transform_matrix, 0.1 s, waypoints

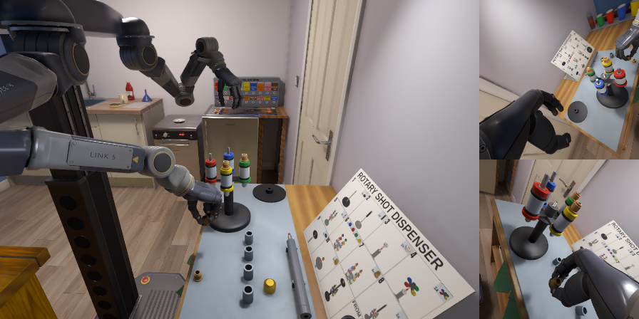R 373 -206 145, 0 0 -100, 82 58 0, 10, tips 15 32 124, 24 57 126, 6 58 125, -10 41 58, -21 40 53. L 411 201 373, 0 0 -100, -83 56 0, 44, tips 15 -17 124, 24 -76 125, 6 -76 125, -10 -40 66, -22 -39 59. Base. Camera 485 -734 565, -3 91 -42, 100 4 0
right matrix: -0.579 0.815 0.002 0.373 0.815 0.579 0.000 -0.206 -0.001 0.002 -1.000 0.145; gripper: 0.010; thumb: 0.015 0.032 0.124; index: 0.024 0.057 0.126; middle: 0.006 0.058 0.125; ring: -0.010 0.041 0.058; little: -0.021 0.040 0.053
left matrix: -0.565 -0.825 0.005 0.411 -0.825 0.565 -0.001 0.201 -0.002 -0.004 -1.000 0.373; gripper: 0.044; thumb: 0.015 -0.017 0.124; index: 0.024 -0.076 0.125; middle: 0.006 -0.076 0.125; ring: -0.010 -0.040 0.066; little: -0.022 -0.039 0.059
base: 0.000 0.000 0.000

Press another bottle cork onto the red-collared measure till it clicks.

right matrix: -0.580 0.815 0.000 0.369 0.815 0.580 0.001 -0.190 0.001 0.000 -1.000 0.171; gripper: 0.000; thumb: 0.017 0.049 0.119; index: 0.022 0.048 0.122; middle: 0.006 0.049 0.122; ring: -0.010 0.041 0.057; little: -0.021 0.040 0.052
left matrix: -0.572 -0.820 0.002 0.411 -0.820 0.572 -0.006 0.201 0.004 -0.005 -1.000 0.373; little: -0.021 -0.039 0.058
